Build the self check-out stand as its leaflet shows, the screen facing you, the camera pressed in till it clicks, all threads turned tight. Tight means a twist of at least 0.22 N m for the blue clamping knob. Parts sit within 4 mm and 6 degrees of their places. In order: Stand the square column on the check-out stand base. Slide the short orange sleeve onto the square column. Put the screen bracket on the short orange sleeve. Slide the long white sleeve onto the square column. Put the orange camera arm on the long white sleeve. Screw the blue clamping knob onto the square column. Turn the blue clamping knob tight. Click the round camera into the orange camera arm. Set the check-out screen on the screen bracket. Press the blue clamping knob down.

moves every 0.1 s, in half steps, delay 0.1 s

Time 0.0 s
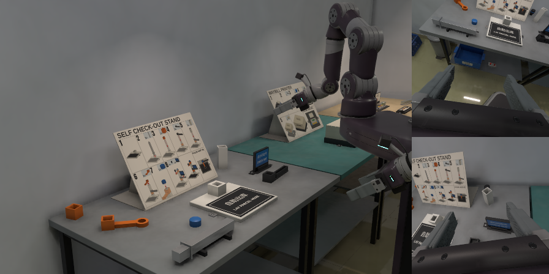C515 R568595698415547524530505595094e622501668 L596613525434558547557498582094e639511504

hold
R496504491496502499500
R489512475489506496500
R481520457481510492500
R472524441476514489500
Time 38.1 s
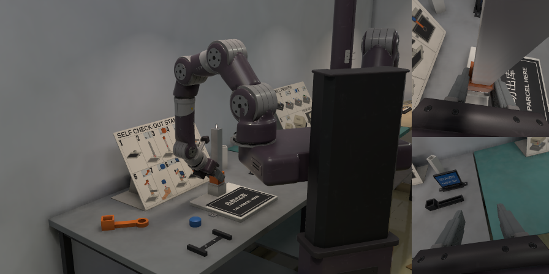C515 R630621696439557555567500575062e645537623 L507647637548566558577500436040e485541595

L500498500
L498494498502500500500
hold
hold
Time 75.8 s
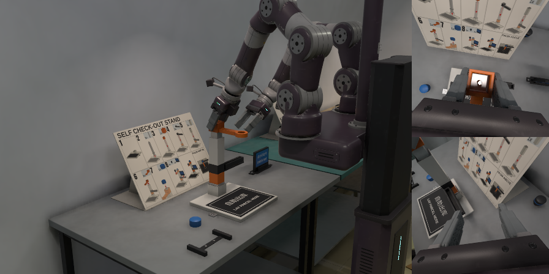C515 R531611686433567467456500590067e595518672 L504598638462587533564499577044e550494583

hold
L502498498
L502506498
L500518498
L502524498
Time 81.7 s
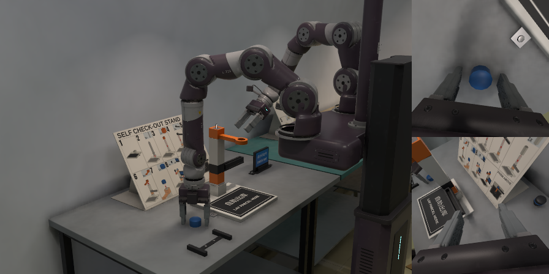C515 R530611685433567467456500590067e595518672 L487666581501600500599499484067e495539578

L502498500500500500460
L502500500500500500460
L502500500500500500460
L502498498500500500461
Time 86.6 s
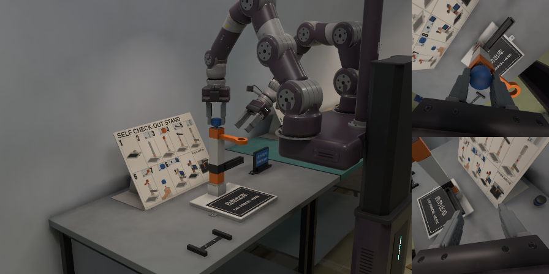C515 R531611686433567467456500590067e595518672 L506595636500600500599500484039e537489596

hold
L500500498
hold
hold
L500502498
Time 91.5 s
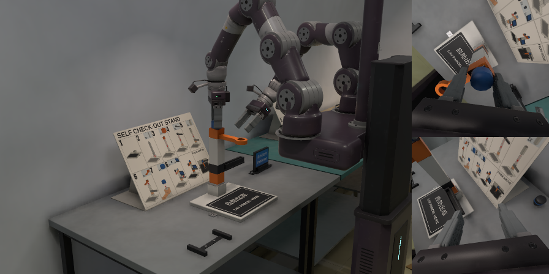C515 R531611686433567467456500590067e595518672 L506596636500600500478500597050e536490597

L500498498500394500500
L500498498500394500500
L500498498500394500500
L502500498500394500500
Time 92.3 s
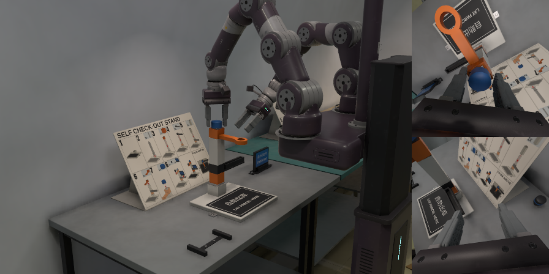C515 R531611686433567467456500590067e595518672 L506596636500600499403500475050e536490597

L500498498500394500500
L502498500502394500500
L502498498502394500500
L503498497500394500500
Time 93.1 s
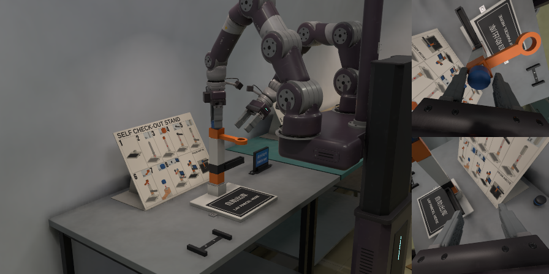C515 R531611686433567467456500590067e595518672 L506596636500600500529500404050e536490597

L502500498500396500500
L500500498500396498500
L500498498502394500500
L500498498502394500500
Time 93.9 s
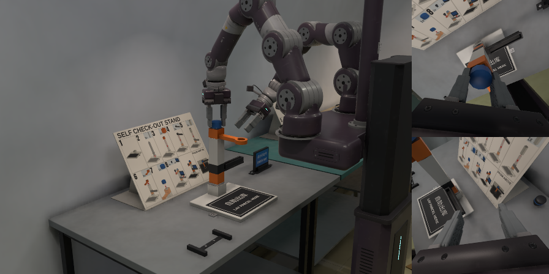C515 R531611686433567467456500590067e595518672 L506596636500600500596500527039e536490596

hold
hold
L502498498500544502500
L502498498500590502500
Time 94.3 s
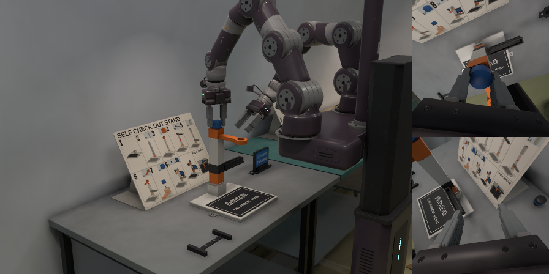C515 R531611686433567467456500590067e595518672 L506596636500600500596500528039e536490596

L500498498500606500500
L500500498500606500500
L500500498500606500500
L503500497500608500500
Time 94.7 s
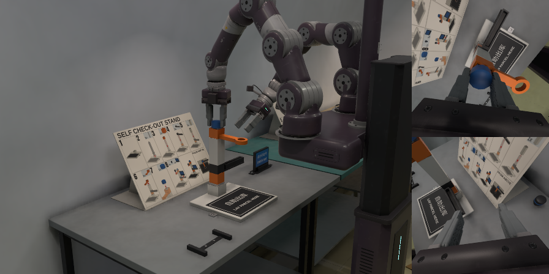C515 R531611686433567467456500590067e595518672 L506596636500600500588500452039e537490596

L503500497500608500500
L500500498500608500500
L500500498498608500500
L502500498498606500500
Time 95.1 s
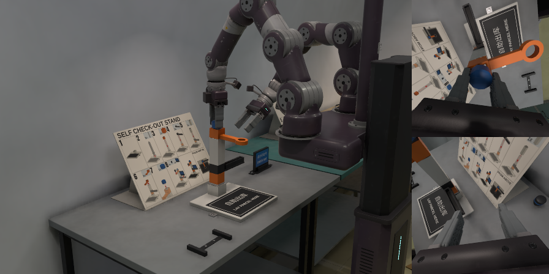C515 R531611686433567467456500590067e595518672 L506596636500600501525501403039e537490596

L503500497498606500500
L501500496498606500500
L501500496498608500500
L501500496498608500500
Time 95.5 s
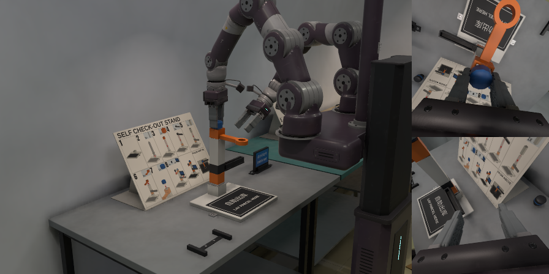C515 R531611686433567467456500590067e595518672 L506596636500600501447501415039e537490596

L501500496498608500500
L501500496498608500500
L501500496498606502500
L501500496500606502500
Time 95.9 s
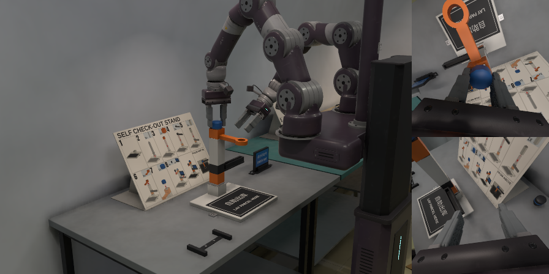C515 R531611686433567467456500590067e595518672 L506597636500600500402500481039e536491596

L501500496500606500500
L500500498500608500500
L500500498500608502500
L500500498498606502500
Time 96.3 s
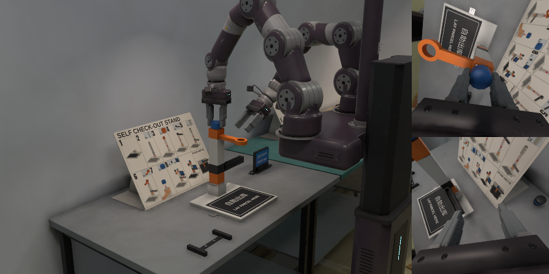C515 R531611686433567467456500590067e595518672 L506597636500600500418500558039e537491596

L500500498498608500500
L501500496500608500500
L501500496500608500500
L501500496498608500500
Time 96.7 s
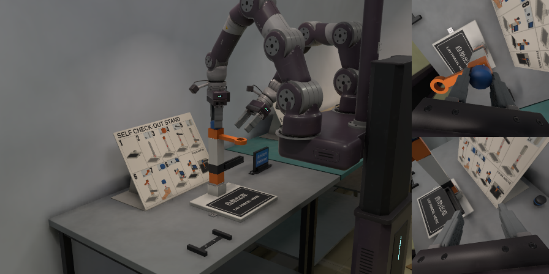C515 R531611686433567467456500590067e595518672 L506597636499600500486500599039e537491596

L500500498498606500500
L500500498498598500500
L501500496498562500500
L501500496500522500500
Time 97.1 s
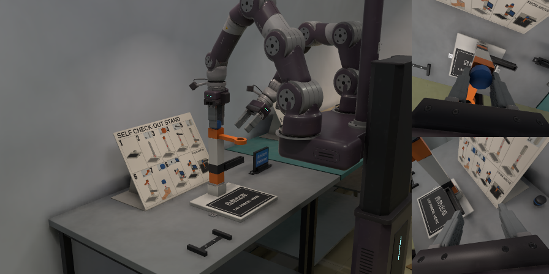C515 R531611686433567467456500590067e595518672 L506597636500600500556500583039e537491596

hold
hold
L500500498500496500510
L500500498500486500500
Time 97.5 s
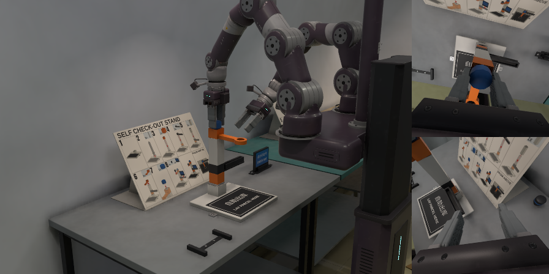C515 R531611686433567467456500590067e595518672 L506597636500600501560500580039e537491596

L500500498500450500500
L500498498500414500500
L500496498500396500500
L500496498500392500500
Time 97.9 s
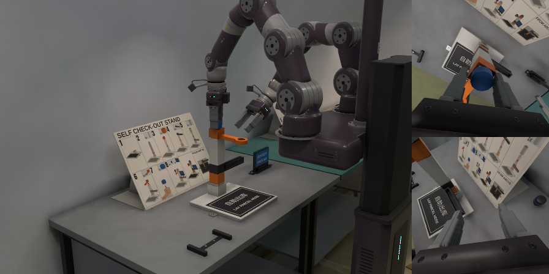C515 R531611686433567467456500590067e595518672 L506597636500600500518500598049e537491596

L502498498500394500500
L502500498500394500500
L500498498500394500500
L500498498500394500500
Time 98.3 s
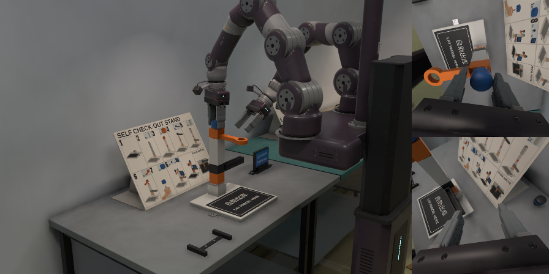C515 R531611686433567467456500590067e595518672 L506597636500600500442500581049e537491596

L502498498500394500500
L502498498500394500500
L500498498500394500500
L500500498500394498500
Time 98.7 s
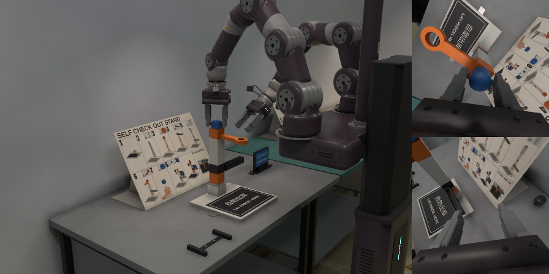C515 R531611686433567467456500590067e595518672 L506597636500600499401500514049e537491596

L502500498500394498500
L502498498500394500500
L500498498500394500500
L500498498502394500500
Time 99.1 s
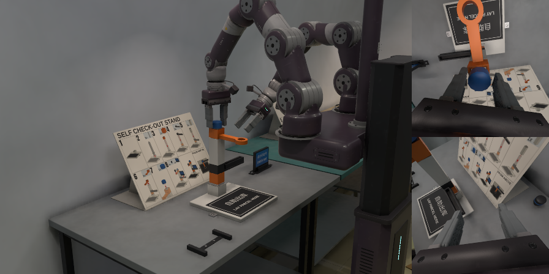C515 R531611686433567467456500590067e595518672 L506597636500600499421500439049e537491596

L502498498502394500500
L503498497500394500500
L501498496500394500500
L500498498500394500500
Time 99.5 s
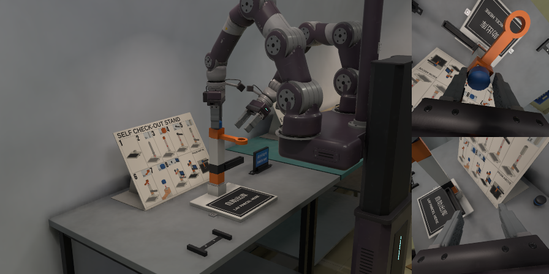C515 R531611686433567467456500590067e595518672 L506597636500600500489500401049e537491596

L500498498500394500500
L502500498502396500500
L502498498502394500500
L500498498500394500500
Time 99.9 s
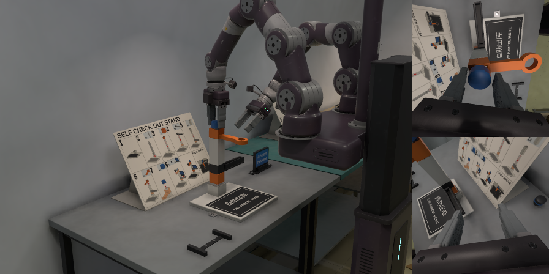C515 R531611686433567467456500590067e595518672 L506597636500600500564500423049e537491596

L500498498500394500500
L500498498500394500500
L502498498502394500500
L502498498502400500482
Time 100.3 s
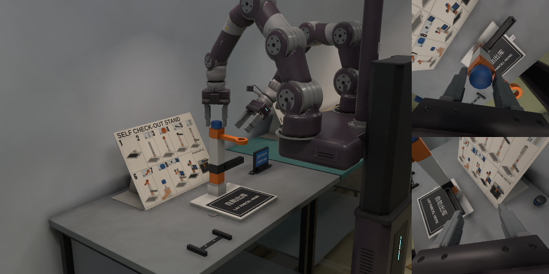C515 R531611686433567467456500590067e595518672 L506597636500600500600500493049e537491596

L502498498500436500500
L500498498500472500500
hold
hold
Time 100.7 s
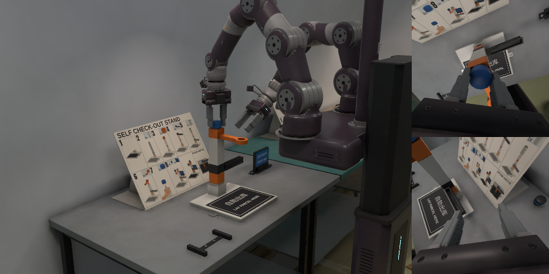C515 R531611686433567467456500590067e595518672 L506597636500600501594500533039e537491596

L500500498500546500500
L500500498500590500500
L503500497500606500500
L502500498500606500500
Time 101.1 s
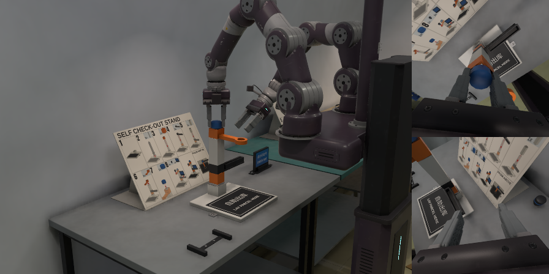C515 R531611686433567467456500590067e595518672 L506597636500600501600500491039e537491596

L500500498500608500500
L501500496498608500500
L503500497498608500500
L503500497500608500500
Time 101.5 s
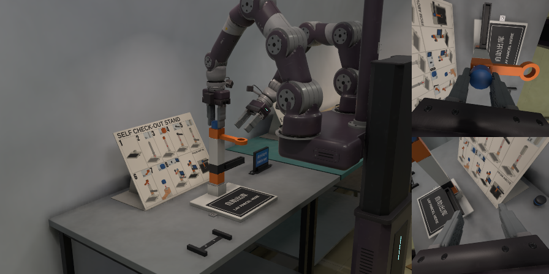C515 R531611686433567467456500590067e595518672 L506597636500600501562500421039e537491596

L503500497498606500500
L503500497498606500500
L501500496498608500500
L501500496498608500500
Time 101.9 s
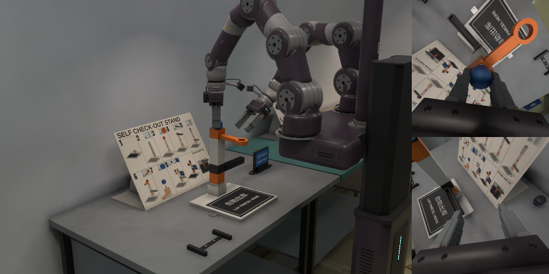C515 R531611686433567467456500590067e595518672 L506597636500600501485501401039e537491596

L501500496498606500500
L501500496498608502500
L500500498498608502500
L500500498500606502500
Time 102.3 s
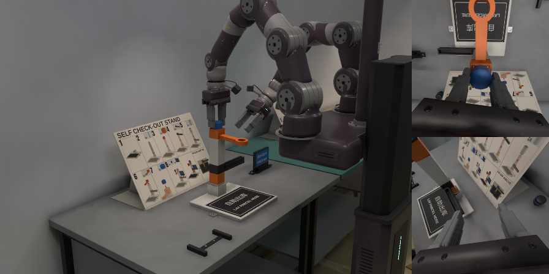C515 R531611686433567467456500590067e595518672 L506597636501600500418500443039e537492596

L501500496500608502500
L501500496500608500500
L498500498498608500500
L500500498498608500500
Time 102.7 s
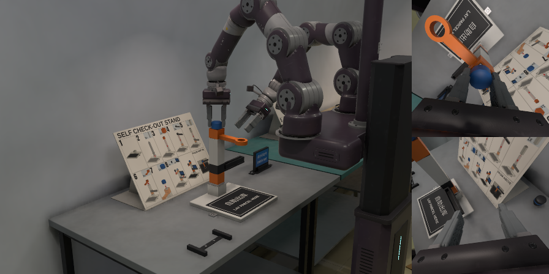C515 R531611686433567467456500590067e595518672 L506597636500600500402500520039e537492596

L500500498500606500500
L501500496500606500500
L503500497500608500500
L503500497500608500500
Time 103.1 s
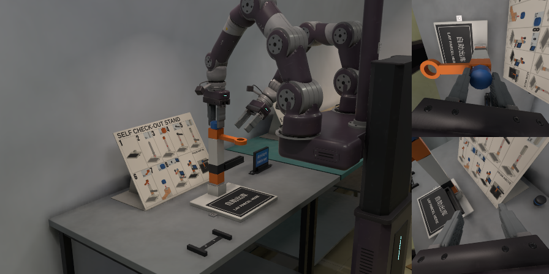C515 R531611686433567467456500590067e595518672 L506597636500600500447500585039e537492596

L500500498498608500500
L500500498498608500500
L501500496498608500500
L501500496498600500500
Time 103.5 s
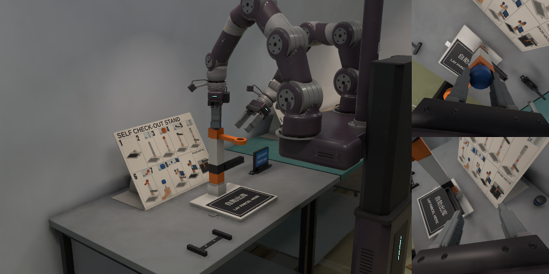C515 R531611686433567467456500590067e595518672 L506597636499600500525500597039e537492596

L501500496500562500500
hold
hold
hold
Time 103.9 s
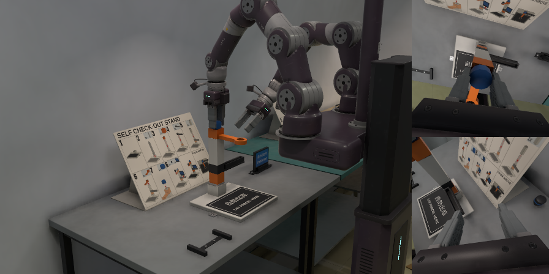C515 R531611686433567467456500590067e595518672 L506597636500600501559500581039e537492595

L500500498498498500510
L500500498498488500500
L500498498500450502500
L500498498502414502500
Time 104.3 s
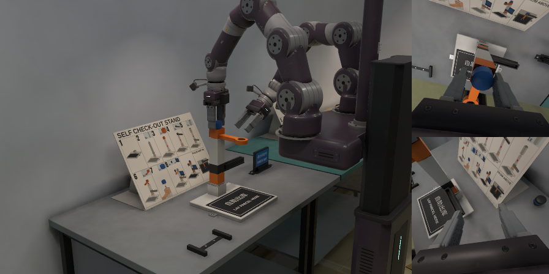C515 R531611686433567467456500590067e595518672 L506597636500600500552500586049e537492596

L502498498502398500500
L502498498500394500500
L500498498500394500500
L500498498500394500500
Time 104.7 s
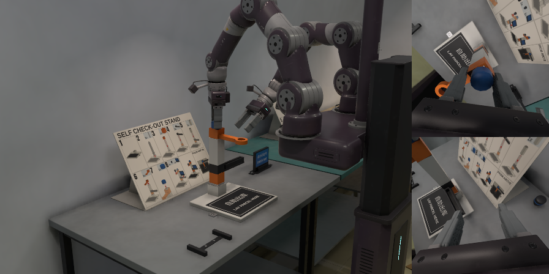C515 R531611686433567467456500590067e595518672 L506597636499600500478500598049e537492596

L500498498500394500500
L502498498500394500500
L502498498500394500500
L500498498500394500500
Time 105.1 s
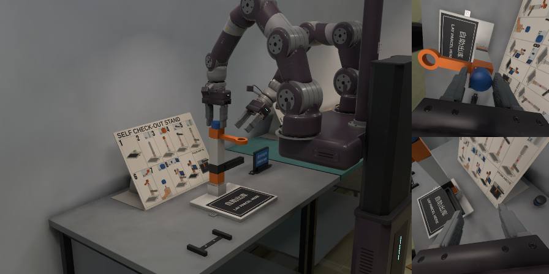C515 R531611686433567467456500590067e595518672 L506597636500600499414500552049e537492596

L500500498502394500500
L502500498502394500500
L503498497500394498500
L501498496500394498500
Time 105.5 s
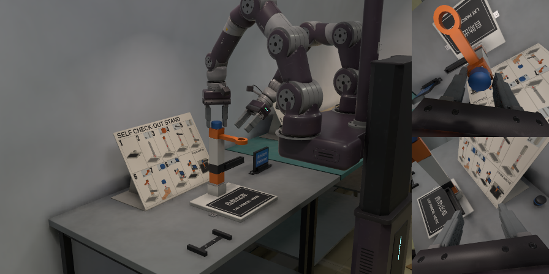C515 R531611686433567467456500590067e595518672 L506597636500600500403500474049e537492596

L500498498500394500500
L502498498500394500500
L502498498500396500500
L500498498502394500500
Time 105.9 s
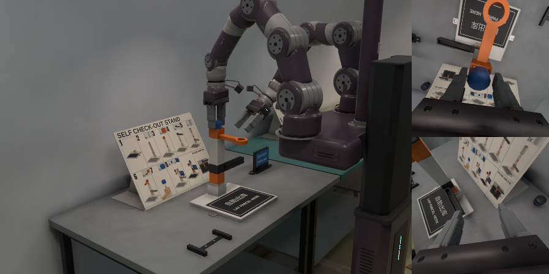C515 R531611686433567467456500590067e595518672 L506597636501600499451500413049e537492596

L500498498502394500500
L502498498500394500500
L502498498500394500500
L500500498502394500500
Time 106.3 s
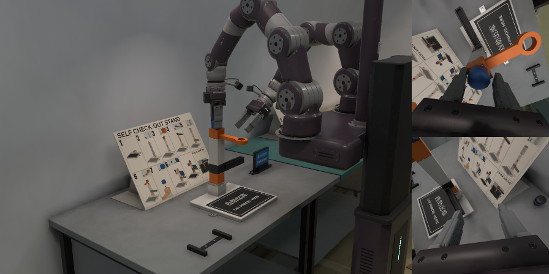C515 R531611686433567467456500590067e595518672 L506597636500600500529500404049e537492596

L500498498502394500500
L500498498500394500500
L500498498500394500500
L502498498500396500500
